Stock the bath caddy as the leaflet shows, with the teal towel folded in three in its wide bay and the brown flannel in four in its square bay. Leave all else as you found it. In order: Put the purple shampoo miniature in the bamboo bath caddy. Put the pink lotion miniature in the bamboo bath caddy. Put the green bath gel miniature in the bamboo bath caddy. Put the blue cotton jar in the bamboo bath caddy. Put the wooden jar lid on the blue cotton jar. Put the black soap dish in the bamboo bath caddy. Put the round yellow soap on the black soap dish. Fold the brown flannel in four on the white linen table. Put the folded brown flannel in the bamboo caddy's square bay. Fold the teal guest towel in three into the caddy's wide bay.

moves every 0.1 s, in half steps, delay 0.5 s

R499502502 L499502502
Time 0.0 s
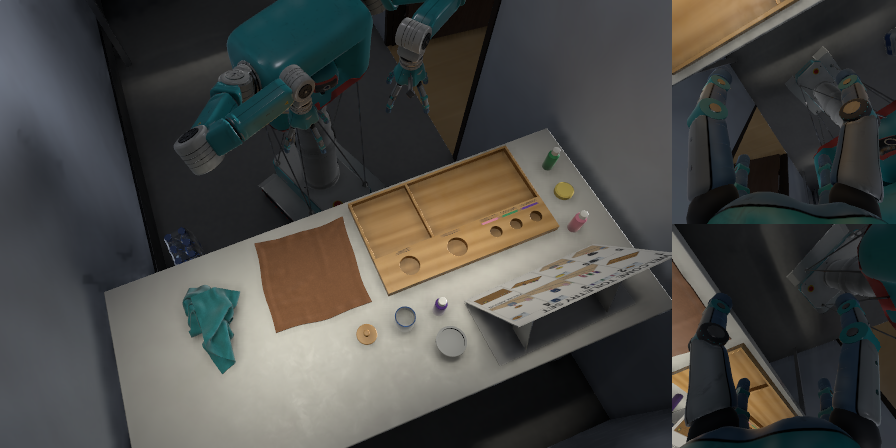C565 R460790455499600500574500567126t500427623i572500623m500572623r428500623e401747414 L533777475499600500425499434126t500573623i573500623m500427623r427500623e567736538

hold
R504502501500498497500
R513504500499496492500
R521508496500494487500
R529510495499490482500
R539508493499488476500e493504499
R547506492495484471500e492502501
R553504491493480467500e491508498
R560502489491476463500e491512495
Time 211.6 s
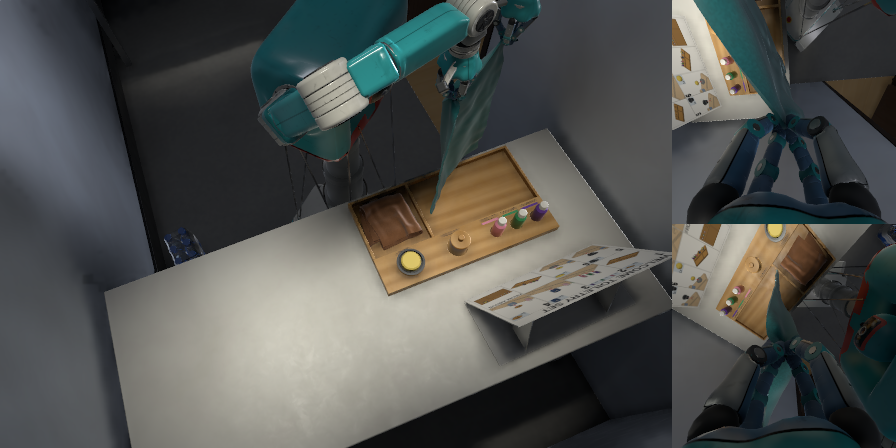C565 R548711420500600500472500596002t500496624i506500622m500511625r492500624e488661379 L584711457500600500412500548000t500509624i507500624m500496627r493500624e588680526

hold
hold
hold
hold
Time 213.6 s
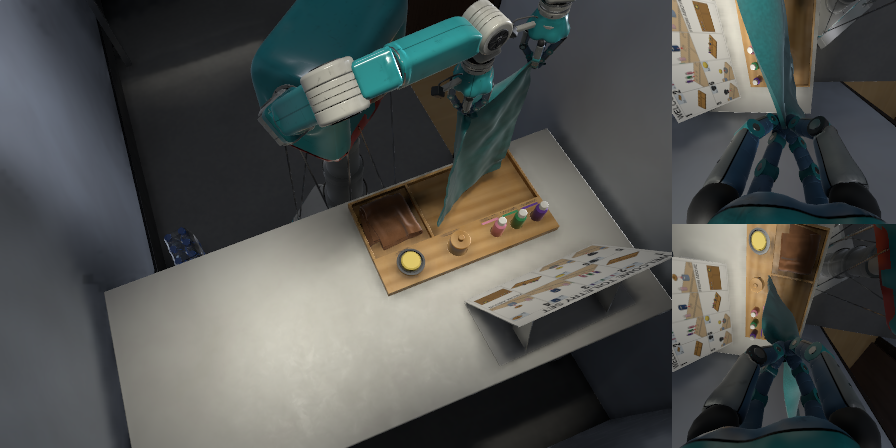C565 R555714412500600500527500596002t500496624i506500622m500511625r492500624e489661380 L598714441503599490410507543000t500509624i507500624m500496627r493500624e588684515

R513508487500534500500 L527508466492498497500
R510504490500526500500 L520506472495498496500
R505504494500516500500 L511504483497498498500
R500504497500508500500 L505500494
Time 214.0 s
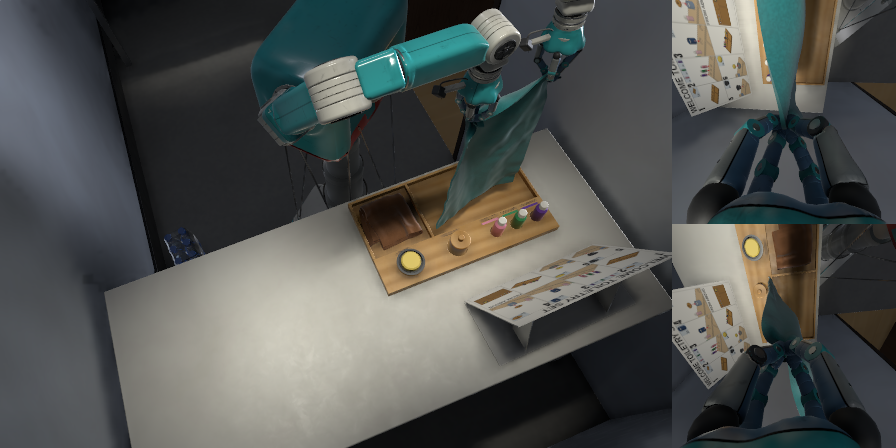C565 R558716408500600500552500585002t500496624i506500622m500511625r491500624e490661381 L605716432505599485409511541000t500509624i507500624m500496627r493500624e587686508

L500500500498500499500
L497500500498500499500
R499500502
hold
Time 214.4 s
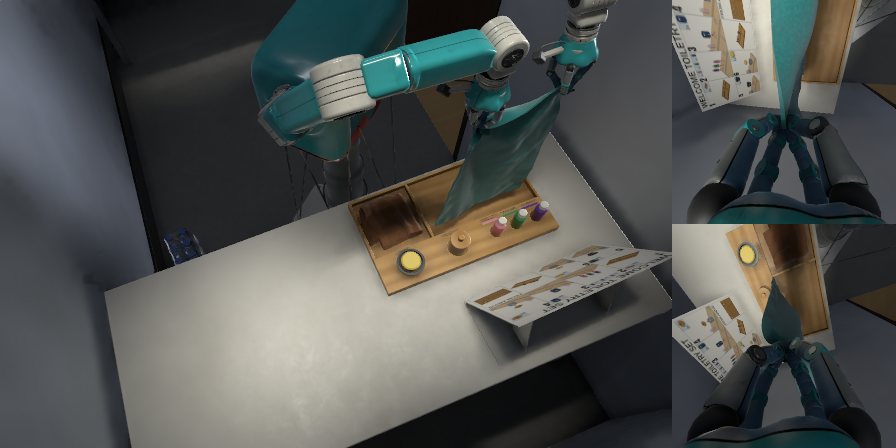C565 R561717405500600500571500571002t500496624i506500622m500511625r491500624e492661382 L611718425507598482409514539000t500509624i507500624m500496627r493500624e584688500

hold
hold
hold
L496500502
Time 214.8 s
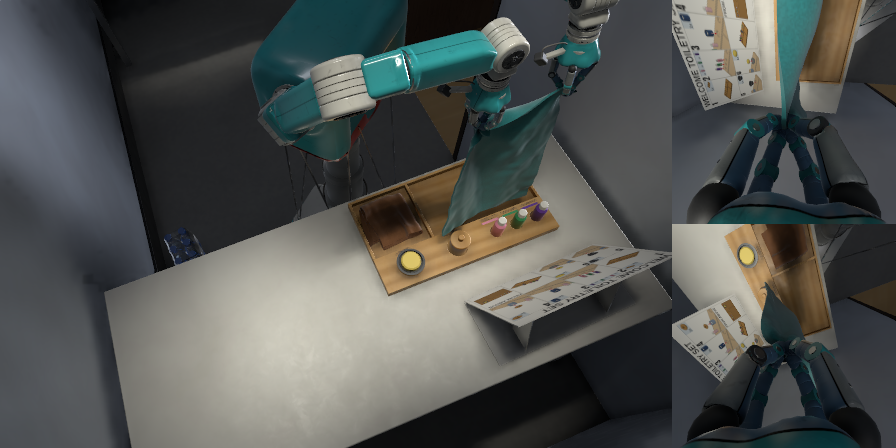C565 R562717405500600500571500570002t500496624i506500622m500511625r491500624e492661382 L611717424508598481409515539000t500509624i507500624m500496627r493500624e584688500

hold
hold
hold
hold
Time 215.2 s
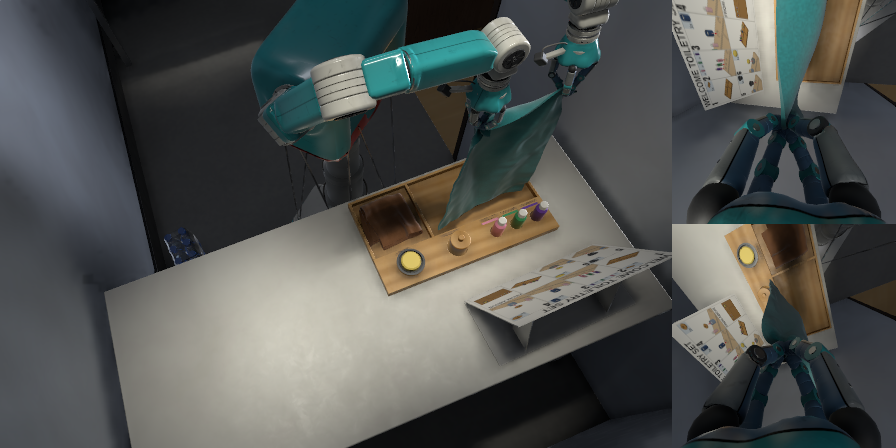C565 R562717405500600500571500570002t500496624i506500622m500511625r491500624e492661382 L611717424508598481409515539000t500509624i507500624m500496627r493500624e584688500

R494502501 L500502503
R490502500 L505502504
R488502498 L506502505
R490504497 L506504505
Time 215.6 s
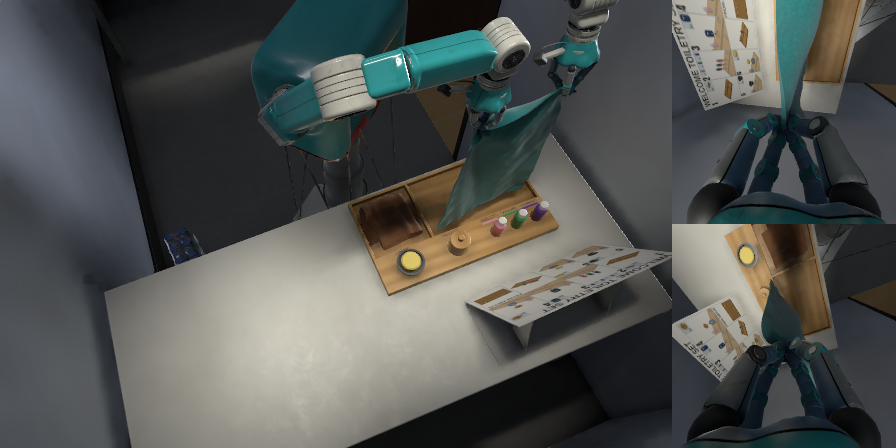C565 R562717405500600500571500570002t500496624i506500622m500511625r491500624e492661382 L611717425508598481409515539000t500509624i507500624m500496627r493500624e584688500

R490504497 L506504505
R488502498e489494501 L506502505
R487502497 L506502505
R498500503 L496500502
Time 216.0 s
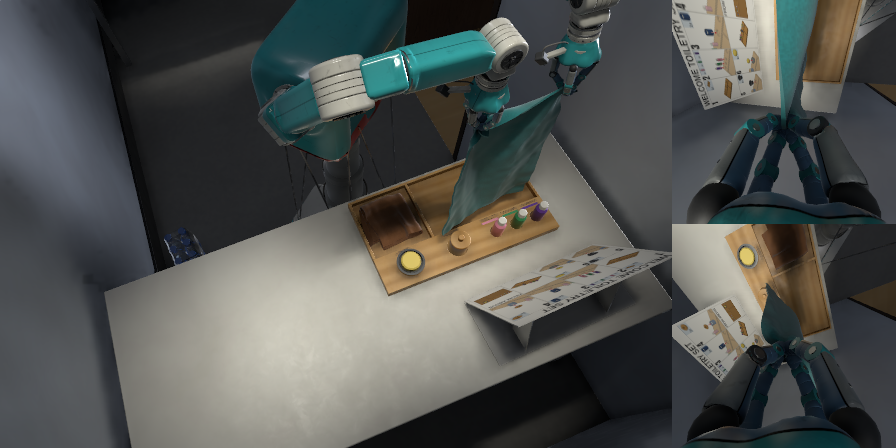C565 R560718405500600500571500570002t500496624i506500622m500511625r491500624e491661382 L612718425508598481409515539000t500509624i507500624m500496627r493500624e584689500

hold
hold
R497502500
hold
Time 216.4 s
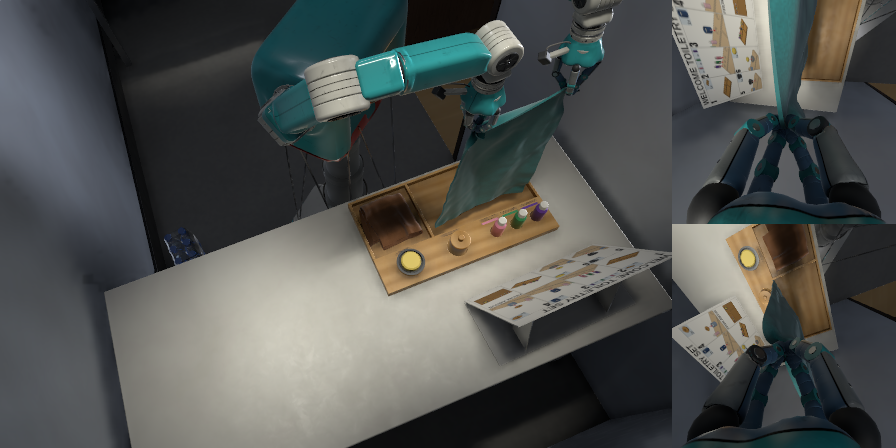C565 R559718404500600500571500570002t500496624i506500622m500511625r491500624e490660381 L613718426508598481409515539000t500509624i507500624m500496627r493500624e585689500

hold
hold
hold
hold
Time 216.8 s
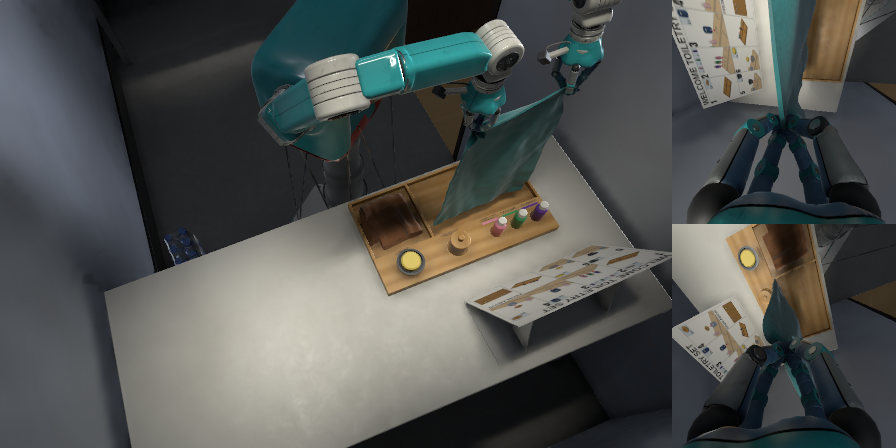C565 R559718404500600500571500570002t500496624i506500622m500511625r491500624e490660382 L613718426508598481409515539000t500509624i507500624m500496627r493500624e585689500

hold
hold
hold
hold
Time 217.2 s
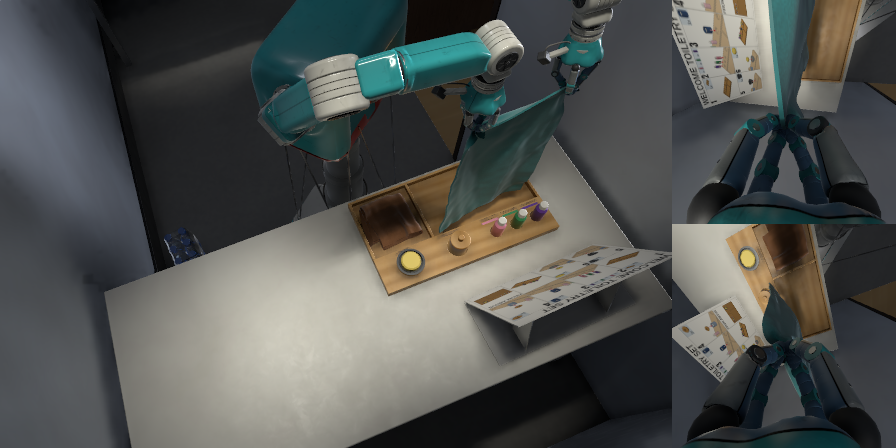C565 R559718404500600500571500570002t500496624i506500622m500511625r491500624e490660382 L613718426508598481409515539000t500509624i507500624m500496627r493500624e585689500

hold
hold
hold
hold
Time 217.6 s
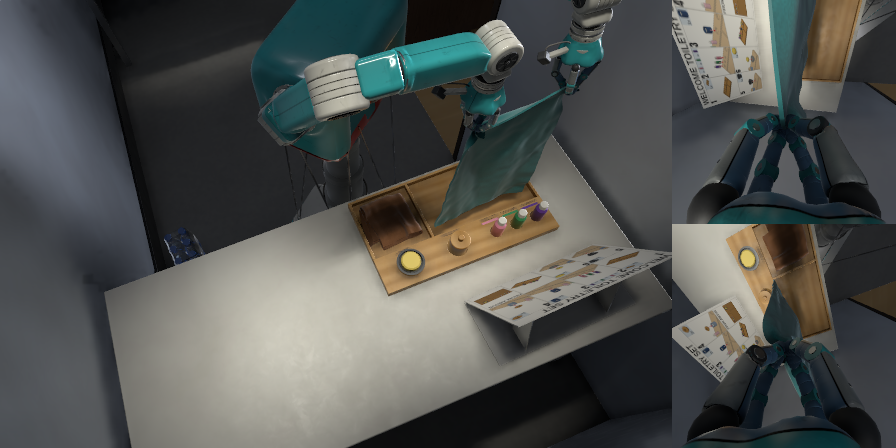C565 R559718404500600500571500570002t500496624i506500622m500511625r491500624e490660382 L613718426508598481409515539000t500509624i507500624m500496627r493500624e585689500

hold
hold
hold
hold
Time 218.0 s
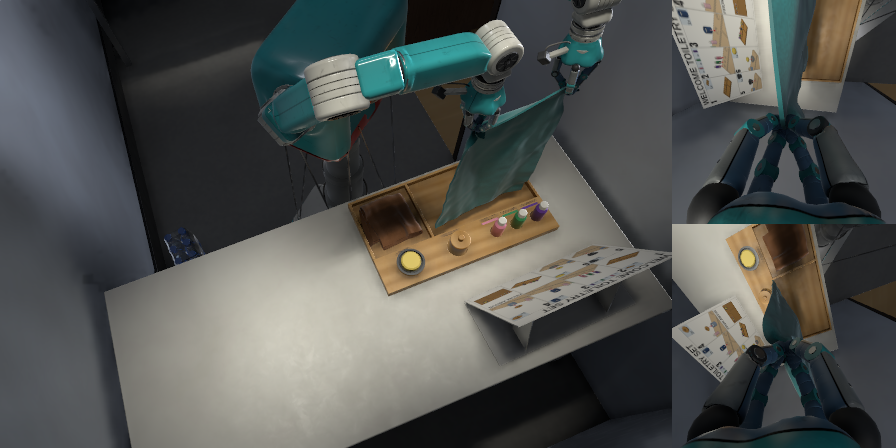C565 R559718404500600500571500570002t500496624i506500622m500511625r491500624e490660382 L613718426508598481409515539000t500509624i507500624m500496627r493500624e585689500

hold
hold
hold
hold
